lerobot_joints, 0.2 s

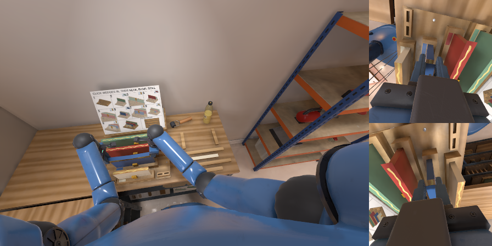R joints -37 20 84 11 -96 129, 456 123 173, 0 23 -97, -100 0 0, 23. L joints 24 10 98 0 -108 66, 455 387 169, 0 0 -100, 100 0 0, 23. Torso joints 829. Base. Camera 102 -11 933, 58 -9 -81, -15 -99 0
{"right_j1.pos": -37.4, "right_j2.pos": 19.6, "right_j3.pos": 83.9, "right_j4.pos": 10.5, "right_j5.pos": -95.6, "right_j6.pos": 129.0, "right_grip.pos": 24, "left_j1.pos": 24.5, "left_j2.pos": 10.0, "left_j3.pos": 98.0, "left_j4.pos": -0.1, "left_j5.pos": -108.0, "left_j6.pos": 65.7, "left_grip.pos": 24, "t1.pos": 828.9, "forward.pos": 0.0, "left.pos": 0.0, "turn_left.pos": 0.0}

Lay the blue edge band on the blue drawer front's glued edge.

{"right_j1.pos": -37.4, "right_j2.pos": 19.8, "right_j3.pos": 83.7, "right_j4.pos": 10.5, "right_j5.pos": -95.4, "right_j6.pos": 129.0, "right_grip.pos": 22, "left_j1.pos": 24.5, "left_j2.pos": 10.0, "left_j3.pos": 97.9, "left_j4.pos": -0.1, "left_j5.pos": -108.0, "left_j6.pos": 65.7, "left_grip.pos": 22, "t1.pos": 828.9, "forward.pos": 0.0, "left.pos": -0.1, "turn_left.pos": 0.0}
